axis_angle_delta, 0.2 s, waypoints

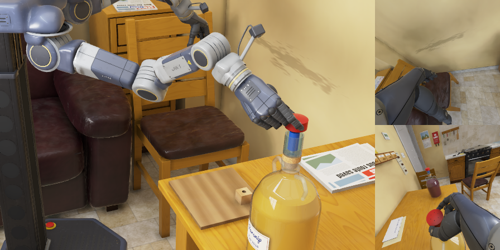R 680 -605 407, 76 9 -64, 12 -99 0, 27, tips 15 18 124, 14 75 125, 6 45 63, -10 43 56, -22 41 51. L 520 235 271, 3 -5 -100, -63 -77 2, 96, tips 15 12 123, 21 -106 124, 4 -106 125, -13 -107 122, -28 -104 102. Base. Camera 398 -1660 950, 4 88 -47, 100 -3 2

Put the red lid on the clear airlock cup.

right position: 0.0 0.0 -0.2; rotation: -0.70 -0.07 0.71 0.5; gripper: 1.3; thumb: 0.0 2.0 -0.4; index: 0.3 -2.1 -0.4; middle: 0.0 0.0 0.0; ring: 0.0 0.0 0.0; little: 0.1 -0.1 0.1
left position: 0.0 0.1 0.0; rotation: -0.37 -0.93 -0.03 0.1
base: 0.0 0.0 0.0
